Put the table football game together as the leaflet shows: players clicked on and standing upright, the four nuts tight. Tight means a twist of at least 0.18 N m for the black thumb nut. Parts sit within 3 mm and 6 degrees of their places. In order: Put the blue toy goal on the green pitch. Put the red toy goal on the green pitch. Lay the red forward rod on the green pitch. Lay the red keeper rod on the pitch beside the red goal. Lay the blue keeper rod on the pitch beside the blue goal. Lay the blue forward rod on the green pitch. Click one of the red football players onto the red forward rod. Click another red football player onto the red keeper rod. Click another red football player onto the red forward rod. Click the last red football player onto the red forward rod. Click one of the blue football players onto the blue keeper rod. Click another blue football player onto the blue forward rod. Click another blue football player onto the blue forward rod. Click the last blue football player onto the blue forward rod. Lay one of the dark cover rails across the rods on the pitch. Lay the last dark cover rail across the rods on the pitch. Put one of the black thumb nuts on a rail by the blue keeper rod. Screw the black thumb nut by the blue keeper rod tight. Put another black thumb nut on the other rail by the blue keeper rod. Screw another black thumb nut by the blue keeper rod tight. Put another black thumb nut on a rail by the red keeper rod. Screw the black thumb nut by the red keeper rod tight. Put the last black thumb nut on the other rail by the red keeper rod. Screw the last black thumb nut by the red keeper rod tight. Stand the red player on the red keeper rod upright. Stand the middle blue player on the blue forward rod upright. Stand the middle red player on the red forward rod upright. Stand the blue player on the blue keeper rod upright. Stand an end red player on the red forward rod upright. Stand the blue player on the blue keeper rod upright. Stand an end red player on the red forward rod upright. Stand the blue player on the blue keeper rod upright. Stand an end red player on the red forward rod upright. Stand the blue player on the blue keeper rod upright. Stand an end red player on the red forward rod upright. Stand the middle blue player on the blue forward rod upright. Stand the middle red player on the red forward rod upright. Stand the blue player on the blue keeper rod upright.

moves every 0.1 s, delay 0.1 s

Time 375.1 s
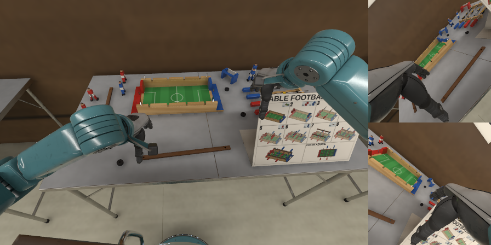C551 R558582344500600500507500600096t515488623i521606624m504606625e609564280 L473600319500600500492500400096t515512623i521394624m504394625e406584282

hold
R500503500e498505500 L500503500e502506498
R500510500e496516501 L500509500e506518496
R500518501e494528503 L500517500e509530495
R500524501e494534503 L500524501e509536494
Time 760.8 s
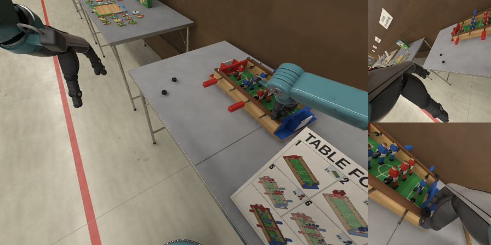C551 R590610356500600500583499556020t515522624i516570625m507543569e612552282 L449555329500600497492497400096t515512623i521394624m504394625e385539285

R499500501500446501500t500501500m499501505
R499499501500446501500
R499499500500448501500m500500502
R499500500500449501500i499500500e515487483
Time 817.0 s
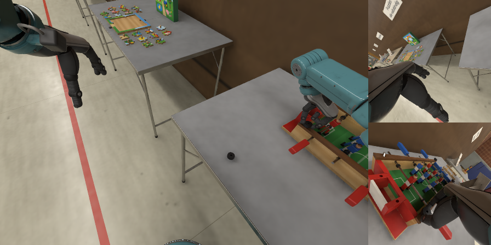C551 R613610345500600500572500430011t514528624i515562625m507545563e597553292 L449555329500600497492497400096t515512623i521394624m504394625e385539285

Ri500501500
Rt501499500i500502500
Rt501498500i500502500
Rt501495500i500505500m500500502
Ri500506500m500501504
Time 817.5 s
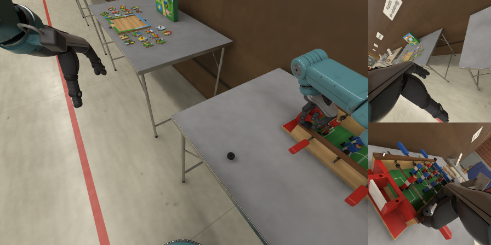C551 R613610345500600500572500430015t515525624i515566625m507545563e598553292 L449555329500600497492497400096t515512623i521394624m504394625e385539285

Rt500498500i500504500m500500506
Rm500500506
Rm499499505
Rm500499504
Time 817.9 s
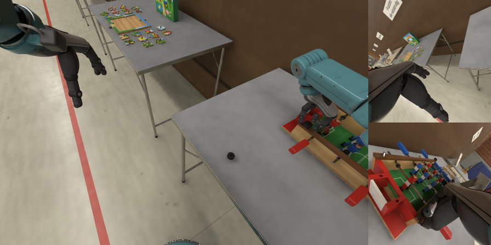C551 R613610346500600500572500431021t515522624i515570625m507545570e598553292 L449555329500600497492497400096t515512623i521394624m504394625e385539285

Rm500499503
hold
Rm500500502
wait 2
R497488499501498500500t500495500i500506500e509491499
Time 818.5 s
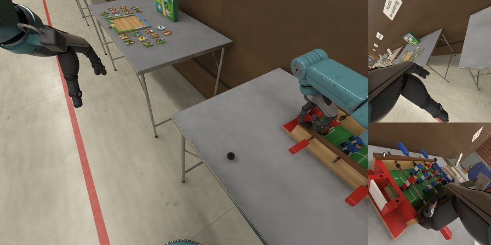C551 R613610346500600500572500431020t515522624i515571625m507544574e598553292 L449555329500600497492497400096t515512623i521394624m504394625e385539285

R492478498501495500500e516482496
R480482495500485500500e519484492
R469495491499476500500e519490489
R462504488499471501500e517489490
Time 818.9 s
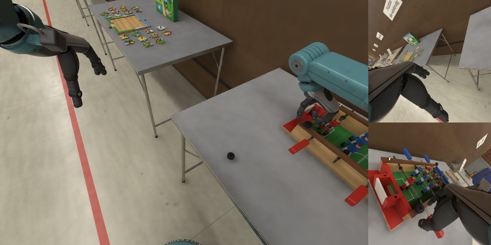C551 R606604344501600501585500447028t515518624i515576625m507544575e605547289 L449555329500600497492497400096t515512623i521394624m504394625e385539285

R461509487499469501500e512490493
R461511488500469501500e507495496
R461511489500469501500
R461511489500469500500
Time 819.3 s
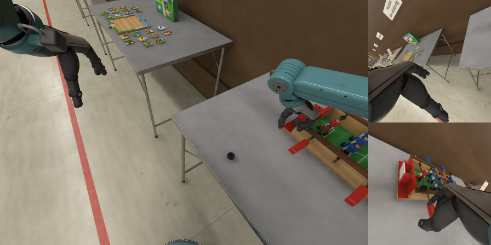C551 R589608338500600501599500490028t515517624i515577625m507544575e609544286 L449555329500600497492497400096t515512623i521394624m504394625e385539285

R460511488499469500500
R460511488499469501500
R461511488500469501500e497502502
R461511489500470501500e495501504
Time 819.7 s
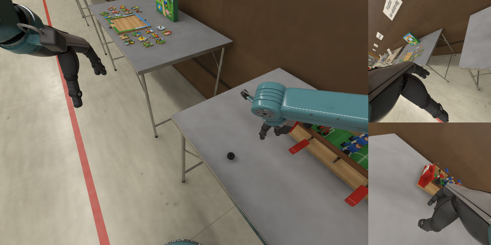C551 R572613333500600500594500535028t515517624i515577625m507544575e608546287 L449555329500600497492497400096t515512623i521394624m504394625e385539285

R461511489500470500500e494503504
R461511489500469500500e493503504
R462511488500470500500e493501505
R466510489500473501500
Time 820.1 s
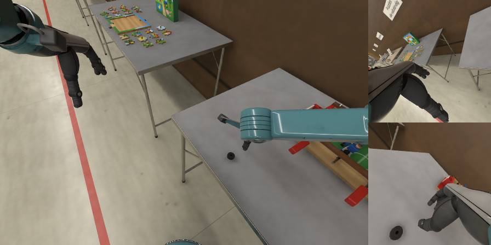C551 R556618328500600500569500572028t515517624i515577625m507544575e604547289 L449555329500600497492497400096t515512623i521394624m504394625e385539285

R471509491500477501500e495507502
R478507494500482500500e495508501
R484505495500487500500
hold
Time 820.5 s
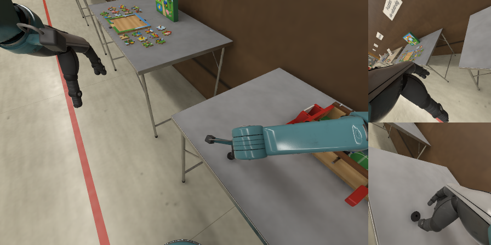C551 R546621325500600500546500589028t515517624i515577625m507544575e602549290 L449555329500600497492497400096t515512623i521394624m504394625e385539285

R497500499500498501500
R500500500
hold
hold
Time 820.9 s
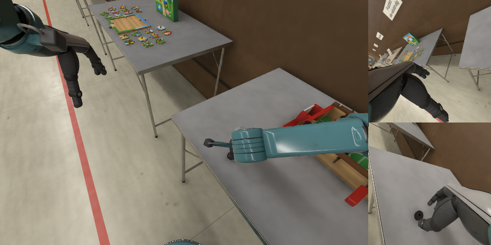C551 R545621325499600500545500590028t515517624i515577625m507544575e603550290 L449555329500600497492497400096t515512623i521394624m504394625e385539285

hold
R499512500
R499524500500500499500
R500526499
R500520500
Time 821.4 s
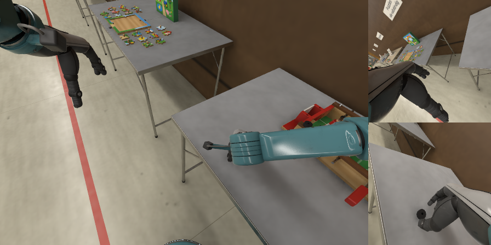C551 R545628324500600500545500589028t515517624i515577625m507544575e601554289 L449555329500600497492497400096t515512623i521394624m504394625e385539285

R500511500
R500504500
hold
hold
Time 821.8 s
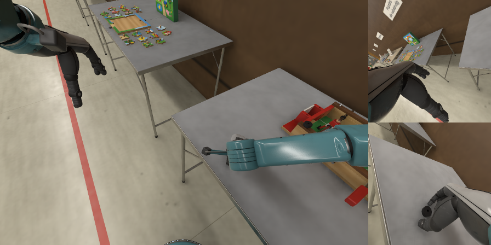C551 R545631325500600500545500589028t515517624i515576625m507544575e600556289 L449555329500600497492497400096t515512623i521394624m504394625e385539285

Rt500506500i500495500
hold
Rt500506500i500495500
Rt500505500i500495500
Ri500495500
Rt500504500i500495500
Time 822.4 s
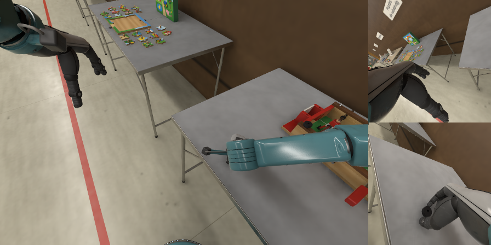C551 R545631325500600500545500590018t515524625i515570626m507544575e600556289 L449555329500600497492497400096t515512623i521394624m504394625e385539285

Rt500505500i500494500
Rt500505500i500494500
Rt500505500i500494500
Rt500500499
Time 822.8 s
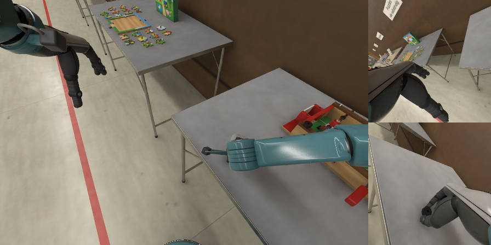C551 R545631325500600500545499590012t515528625i515566626m507544575e600556289 L449555329500600497492497400096t515512623i521394624m504394625e385539285

R500502499499500500500t501506498i501492498m500500499
Rt501513496i502486495m500500497
Rt502518495i503482494
Ri503484494m500500497
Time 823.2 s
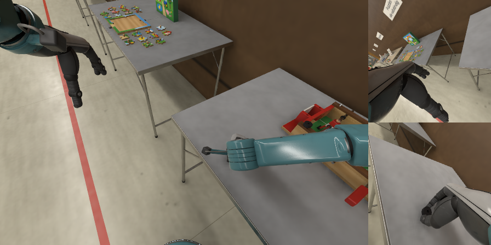C551 R545631325500600500545500589010t515529624i515563625m507544573e600556289 L449555329500600497492497400096t515512623i521394624m504394625e385539285

R503495500500499500500m500500497
R507483501500497500500t501517495m500500497e511485498
R519472505500493500500m500500497e524474492
R533467508499487500500e539468479
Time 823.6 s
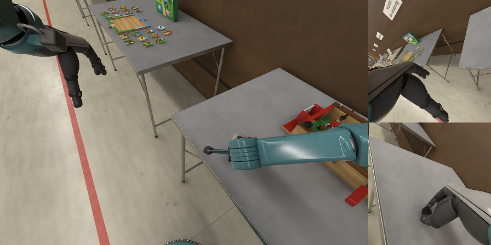C551 R549624326500600500540500592010t515529624i516563625m507544569e605550288 L449555329500600497492497400096t515512623i521394624m504394625e385539285

R545468510499482500500i502485495m500500497e548467465
R550470512500480500500e548468456
R548473511500481500500m500500497e540473455
R542476510500483501500
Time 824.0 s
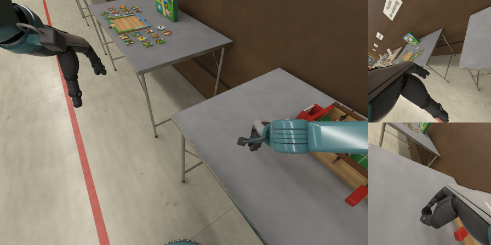C551 R568612330501600500514500599010t515529624i515563625m507544565e624537271 L449555329500600497492497400096t515512623i521394624m504394625e385539285

R535481509500486500500m500501497
R527486507500490500500
R516492504500494500500
R507497502
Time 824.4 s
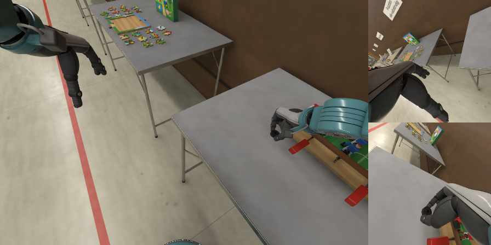C551 R579606333500600500499500600011t515529624i515563625m507545563e631533261 L449555329500600497492497400096t515512623i521394624m504394625e385539285

hold
hold
hold
B503500498
B513501493
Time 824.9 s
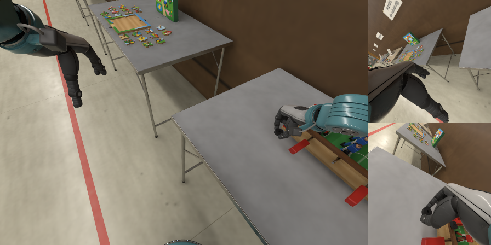C551 R580605333500600500498500600011t515529624i515563625m507545563e631533261 L449555329500600497492497400096t515512623i521394624m504394625e385539285

B526503486
B539505480
B549505475
B556505471
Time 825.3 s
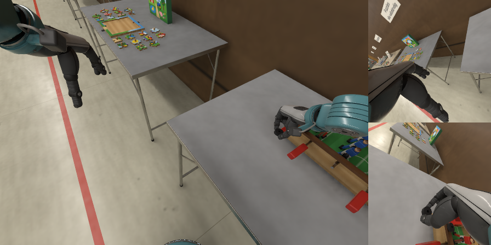C551 R580605333500600500498500600011t515529624i515563625m507545563e631533261 L449555329500600497492497400096t515512623i521394624m504394625e385539285

B559506468
B559506468
B555505470
B549505474
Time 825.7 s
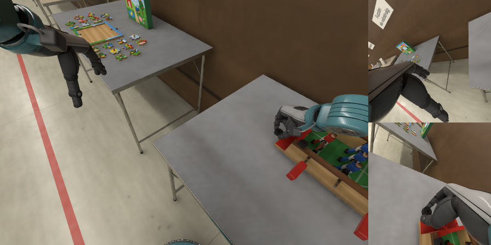C551 R580605333500600500498500600011t515529624i515563625m507545563e631533262 L449555329500600497492497400096t515512623i521394624m504394625e386539289

B539504479
B528503485
B514502492
hold
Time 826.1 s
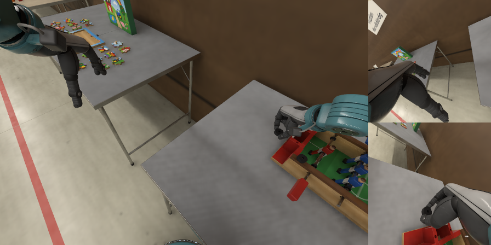C551 R580606333500600500498500600011t515529624i515563625m507545563e631533260 L449555329500600497492497400096t515512623i521394624m504394625e385539284

hold
hold
hold
R500500500500499500500
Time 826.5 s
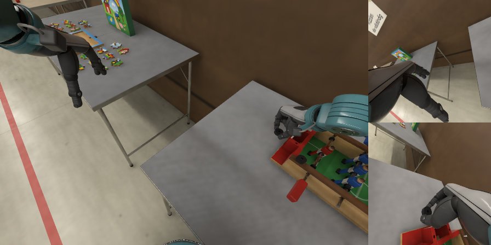C551 R580605333500600500498500600011t515529624i515563625m507545563e631533261 L449555329500600497492497400096t515512623i521394624m504394625e385539285

hold
hold
hold
R511500503500495500500
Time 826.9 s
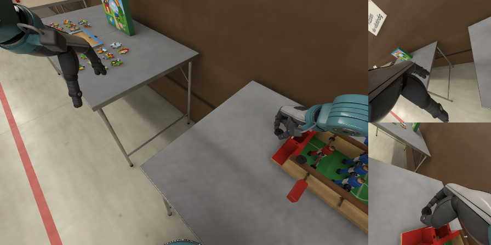C551 R580605333500600500497500600011t515529624i515563625m507545563e631533260 L449555329500600497492497400096t515512623i521394624m504394625e385539285

R524500506500490500500
R537501509500486500500
R544501511499482500500t502518495
R546500512500481500500
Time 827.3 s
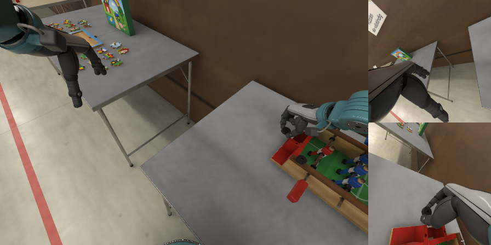C551 R594606337500600499478501597011t515529624i515563625m507545563e633532254 L449555329500600497492497400096t515512623i521394624m504394625e385539285

R545499512501482500500
R544499512501483500500
R546500513500481500500e497515507
R547501513500480500500
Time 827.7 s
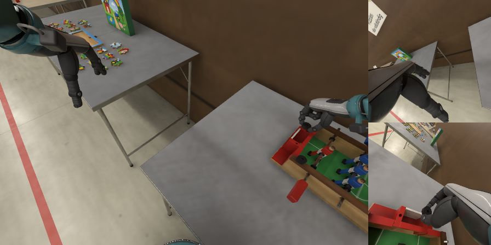C551 R611605341500600500457500590010t515529624i515563625m507545563e633535255 L449555329500600497492497400096t515512623i521394624m504394625e385539285

R544501511500481500500
R538499511501484499500
R530500508501487499500
R521500506500491499500
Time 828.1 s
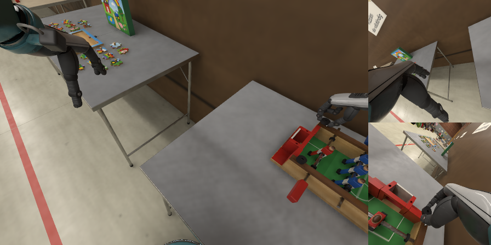C551 R628605346500600500435500576010t515529624i515563625m507545563e628541265 L449555329500600497492497400096t515512623i521394624m504394625e385539285

R511500503
R504500501500499500500
hold
hold
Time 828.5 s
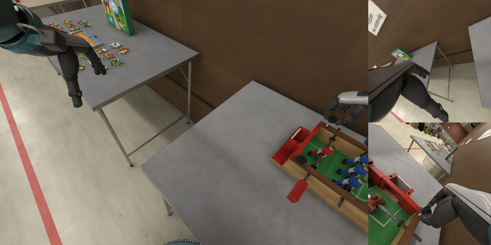C551 R632605347500600500431499572010t515529624i515563625m507545563e626542268 L449555329500600497492497400096t515512623i521394624m504394625e385539285

R500500500500500499500
hold
hold
R500502498
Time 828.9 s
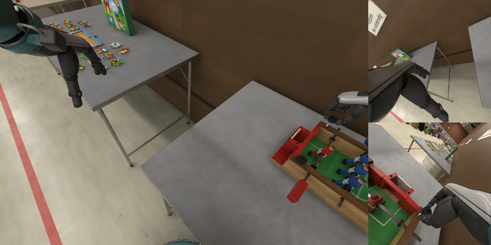C551 R632605347500600500431500572010t515529624i515563625m507545563e626542268 L449555329500600497492497400096t515512623i521394624m504394625e385539285

R499505497
hold
R500503499
R500503500
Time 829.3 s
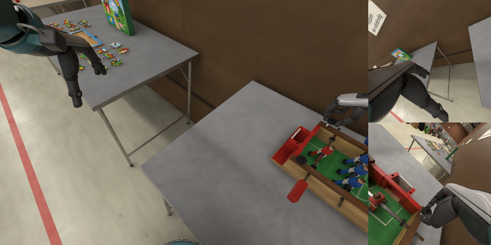C551 R632607346500600500431500572010t515529624i515563625m507545563e627542267 L449555329500600497492497400096t515512623i521394624m504394625e385539285

R500503500
R499503500
R500503500
hold
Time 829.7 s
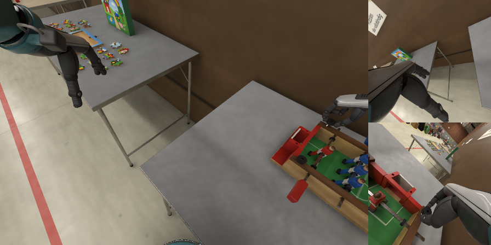C551 R632608346500600500431500572010t515529624i515563625m507545563e626543267 L449555329500600497492497400096t515512623i521394624m504394625e385539285

hold
hold
R500501500499511500500
R500503500499523501500
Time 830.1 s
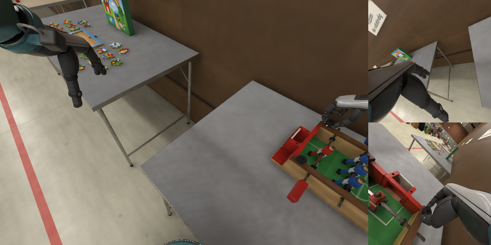C551 R632609346500600499439501579010t515529624i515563625m507545563e627542266 L449555329500600497492497400096t515512623i521394624m504394625e385539285

R500503500500530501500e514489476
R501502500500533500500
R500501499500534500500e509482483
R500501499501532500500
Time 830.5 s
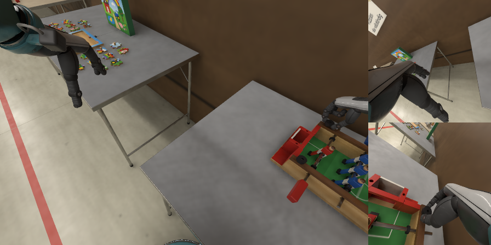C551 R632609346500600499476501597010t515530624i515564625m507545563e632537257 L449555329500600497492497400096t515512623i521394624m504394625e385539285

R500501499501530500500
R500501499500529500500e501493497
R500501500499531501500e500503499
R500501500500535501500e499510502
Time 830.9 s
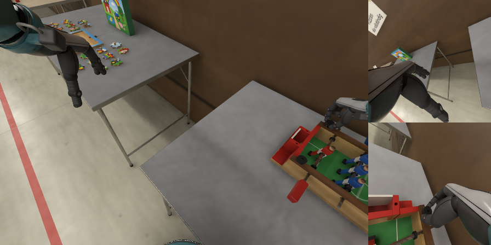C551 R632610346499600500519501598010t515530624i515565625m507545563e633534256 L449555329500600497492497400096t515512623i521394624m504394625e385539285

R501501500500538500500
R501501500500543499500
R500501500500548499500
R500501500500551500500
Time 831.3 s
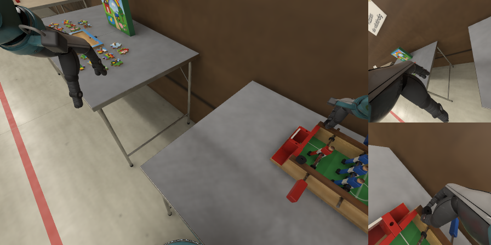C551 R632610347500600501578500563010t515530624i515564625m507545563e630537262 L449555329500600497492497400096t515512623i521394624m504394625e385539285

R501501500500551500500
R501501500499551500500
R501501500499551500500e469507541
R501501500499551500500
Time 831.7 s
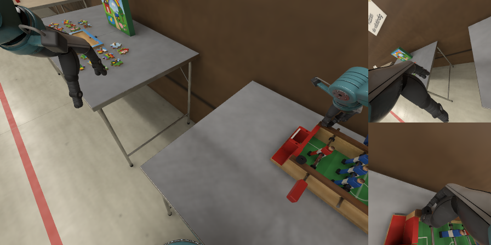C551 R632610347500600501600500502010t515530624i515564625m507545563e620540277 L449555329500600497492497400096t515512623i521394624m504394625e385539285

R500500499500548500500e463508537
R499501499500532500500
hold
R500500499499502500500
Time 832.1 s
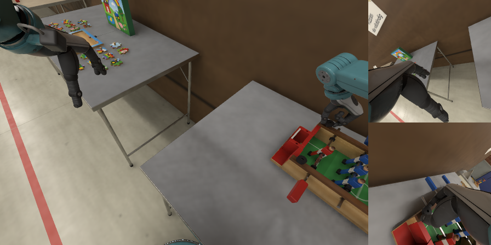C551 R632610347500600501590500457010t515530624i515564625m507545562e609542287 L449555329500600497492497400096t515512623i521394624m504394625e385539285

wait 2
Rt501510498i501491498
Rt500501500i500499500
Rt500499500i500501500
Rt500499500i500501500
Rt500498500i500502500
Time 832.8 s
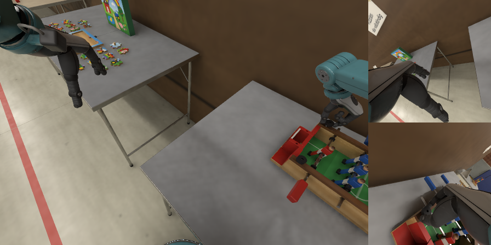C551 R632610346500600500590500456014t516527625i515566625m507545562e609542287 L449555329500600497492497400096t515512623i521394624m504394625e385539285

Rt500498500i500503500
Rt499494500i500506500m500499504
Rm500499506
Rm500500506
Rm499500506
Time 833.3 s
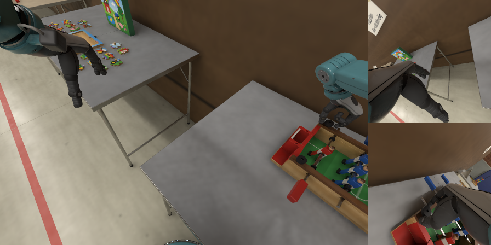C551 R632610346500600500590500457022t515521625i515572625m507544568e609542287 L449555329500600497492497400096t515512623i521394624m504394625e385539285

Rm499500505
Rm500499504
R500500500500494500500m500500502
R500500500500482500500
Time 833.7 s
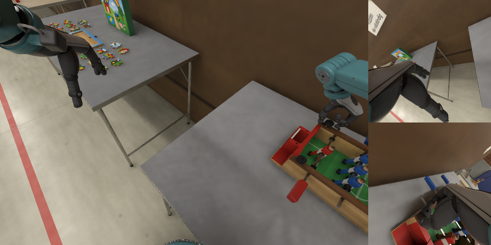C551 R632610346500600500591500458022t515521625i515572625m506543573e610542286 L449555329500600497492497400096t515512623i521394624m504394625e385539285

R498499504500478499500m500500501
R491498513500485500500
R489499515500490500500
R495500503500488500500
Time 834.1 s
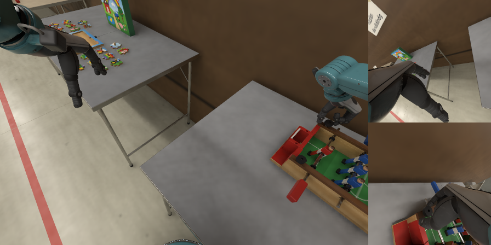C551 R630609350500600500598499483023t515521625i515573626m506543574e612541285 L449555329500600497492497400096t515512623i521394624m504394625e385539285

R500500490500485500500e520491482
R502500484500484500500
R499500485500484500500
R496500486500484501500i499497500
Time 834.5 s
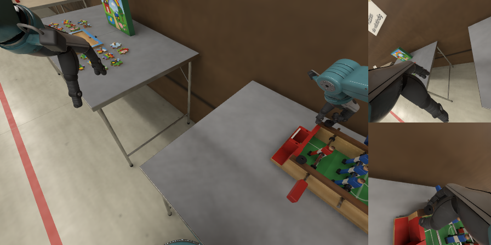C551 R630609345501600500600499506023t515521625i515575626m506543574e620538276 L449555329500600497492497400096t515512623i521394624m504394625e385539285

R493500487500484501500i499496499
R491500489500484500500
R489500492500484500500i500494499
R488500494500483501500i501494499
